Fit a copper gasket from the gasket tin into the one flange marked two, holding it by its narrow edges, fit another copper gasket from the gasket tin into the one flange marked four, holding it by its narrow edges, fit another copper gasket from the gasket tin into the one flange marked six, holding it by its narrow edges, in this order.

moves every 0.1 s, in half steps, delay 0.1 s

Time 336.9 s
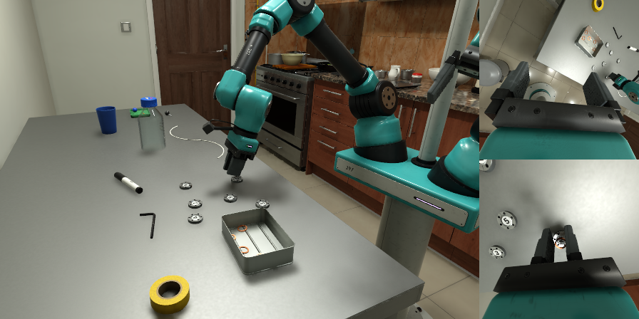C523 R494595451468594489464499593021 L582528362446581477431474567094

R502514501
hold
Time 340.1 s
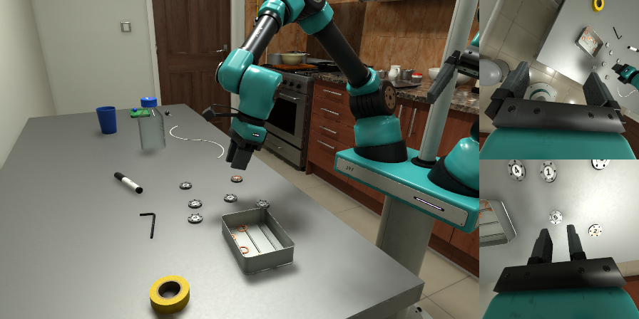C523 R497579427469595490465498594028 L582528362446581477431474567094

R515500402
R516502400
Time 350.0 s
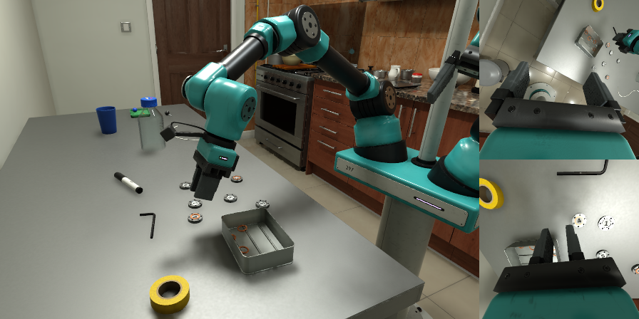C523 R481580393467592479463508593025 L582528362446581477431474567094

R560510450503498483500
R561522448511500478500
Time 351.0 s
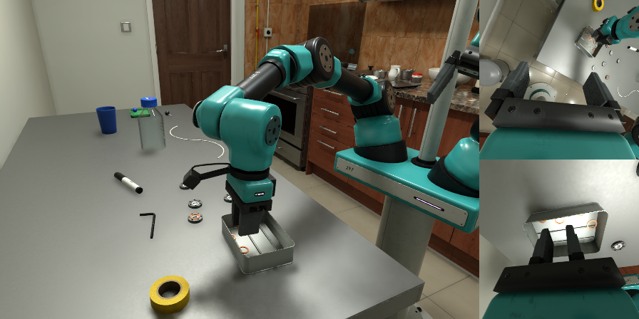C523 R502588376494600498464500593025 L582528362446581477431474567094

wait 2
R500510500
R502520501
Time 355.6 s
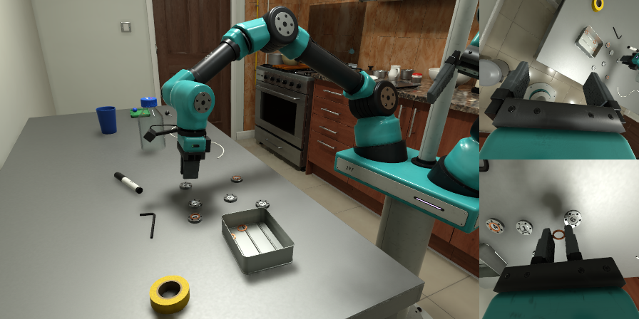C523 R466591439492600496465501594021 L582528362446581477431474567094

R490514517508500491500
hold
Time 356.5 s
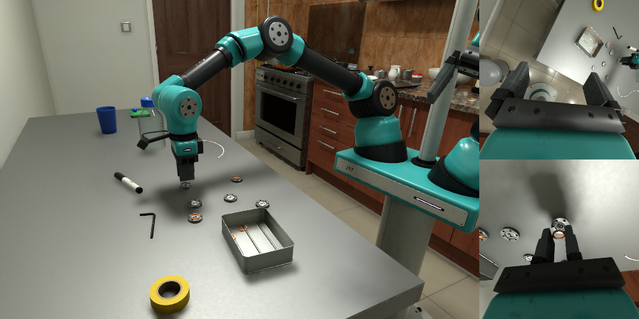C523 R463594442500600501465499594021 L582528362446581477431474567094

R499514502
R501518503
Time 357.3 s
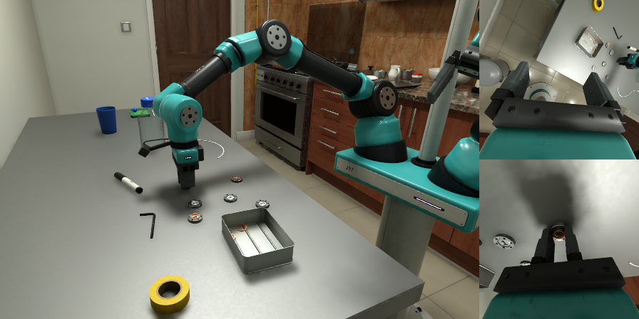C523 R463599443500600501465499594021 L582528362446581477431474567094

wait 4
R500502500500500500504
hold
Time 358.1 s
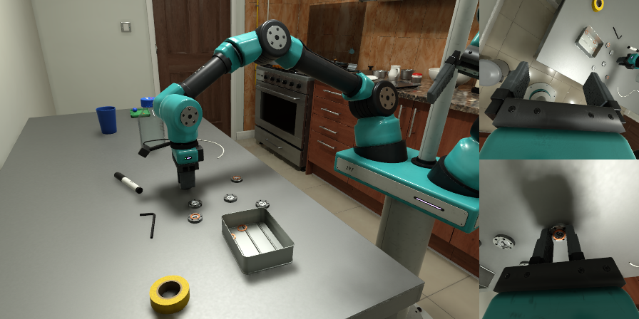C523 R463599443500600501465499594025 L582528362446581477431474567094

R499500502
R496500507
R498500508
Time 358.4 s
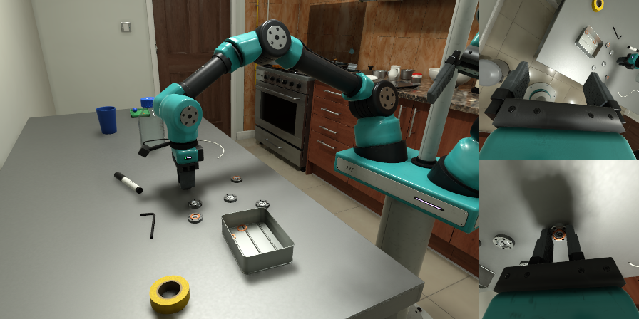C523 R463600443500600501465499594025 L582528362446581477431474567094

R500500504
hold
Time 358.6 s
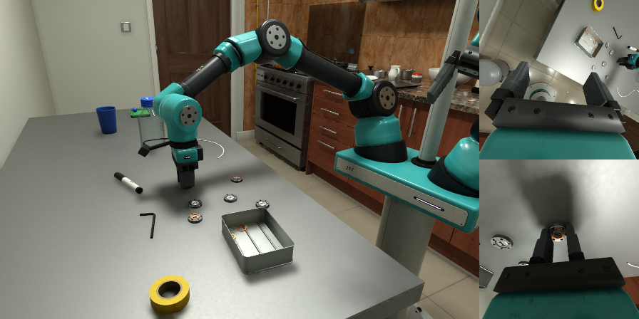C523 R463599444500600501465499594025 L582528362446581477431474567094

hold
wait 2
R500482500500500500504
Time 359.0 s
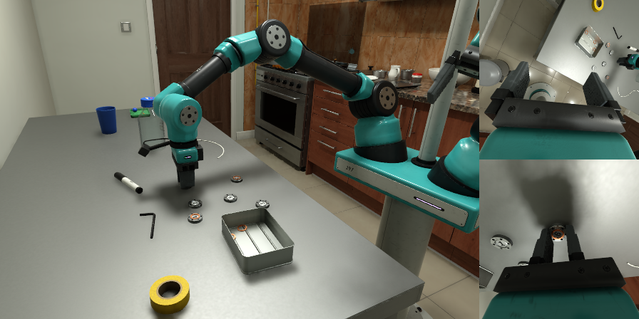C523 R463600444500600501465499594025 L582528362446581477431474567094

R501460498499500502519
R503432499495500509500
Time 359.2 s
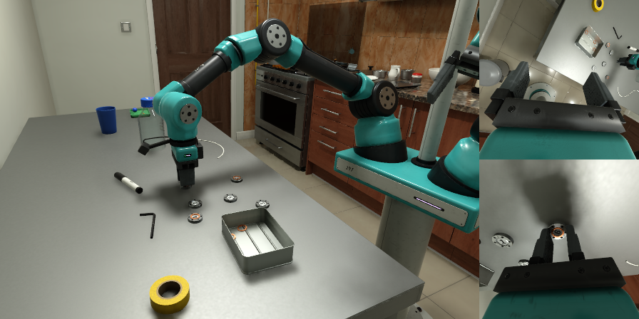C523 R463597444499600501465499594030 L582528362446581477431474567094

R508416502491500515500
R514404508487500522500
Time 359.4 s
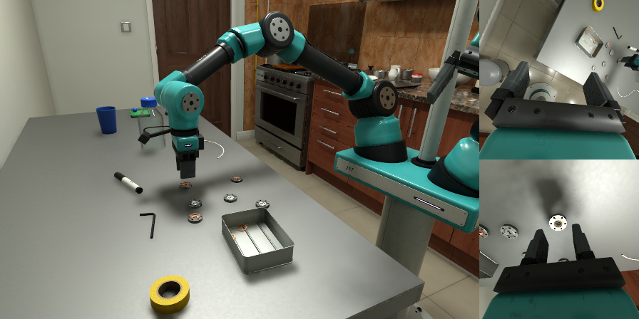C523 R463592444497600500465499594044 L582528362446581477431474567094

R518410513485500526500
R524426519483500525500
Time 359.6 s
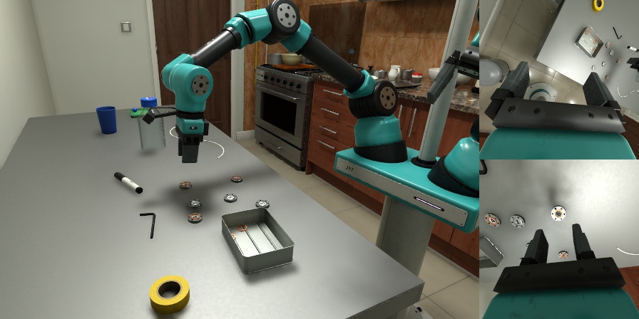C523 R465581445489599495465501594044 L582528362446581477431474567094

R528450519484498523500
R529474518489500519500
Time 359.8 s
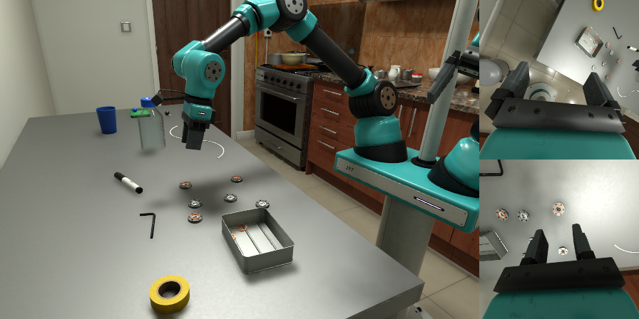C523 R468572447477596487465504593044 L582528362446581477431473567094

R530492516494500510500
R529500518
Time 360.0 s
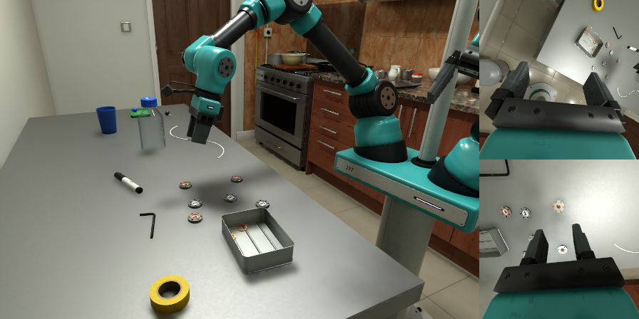C523 R471570449471594484464505593044 L582528362446581477431473567094

R526500518
R522500513
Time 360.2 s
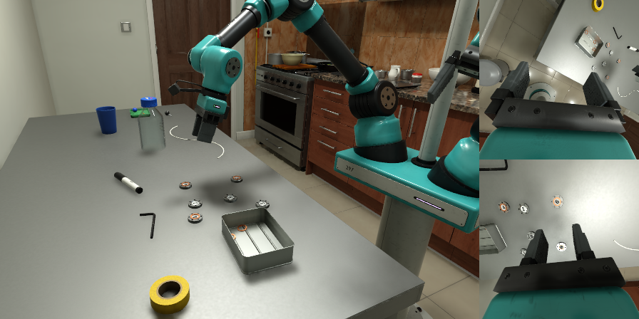C523 R474569451470594483464506593044 L582528362446581477431473567094

R519500511499500497500
R512500507
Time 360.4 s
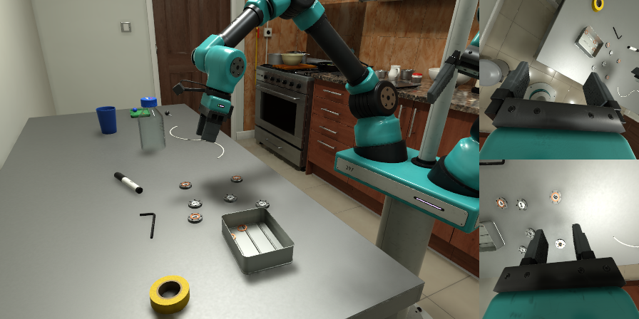C523 R477569452471594483464506593044 L582528362446581477431474567094

hold
R502500501
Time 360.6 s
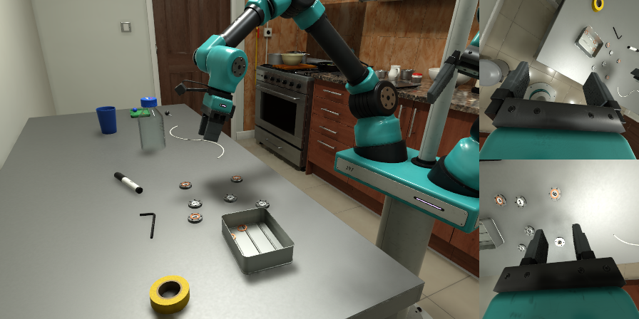C523 R478569453471594483464506593044 L582528362446581477431474567094

hold
hold
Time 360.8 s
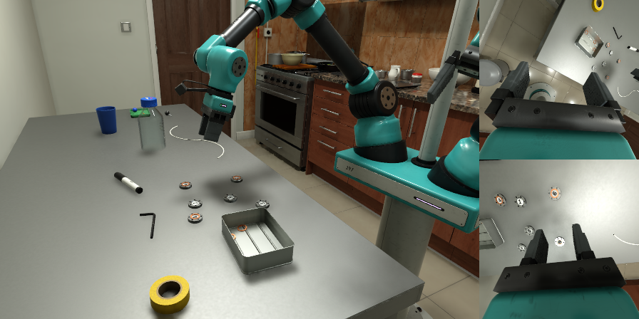C523 R478570453472594483464506593044 L582528362446581477431474567094

hold
hold
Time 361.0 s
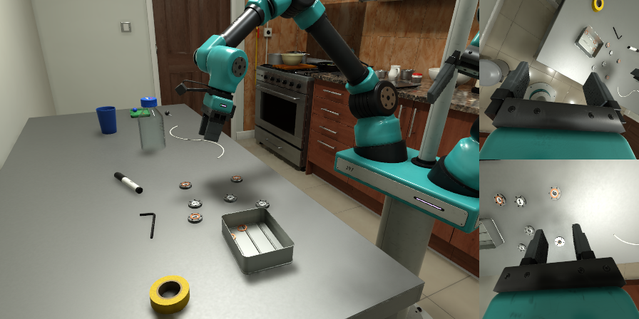C523 R478570453472594483464506593044 L582528362446581477431474567094

hold
hold
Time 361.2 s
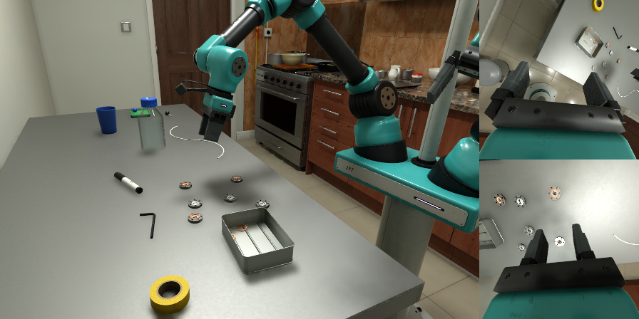C523 R478570453472594483464506593044 L582528362446581477431474567094

hold
hold
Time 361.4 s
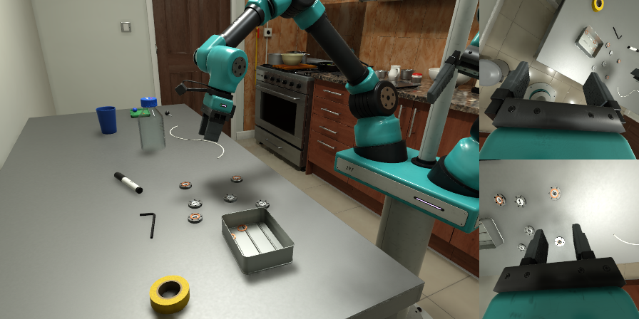C523 R478570453472594483464506593044 L582528362446581477431474567094

done
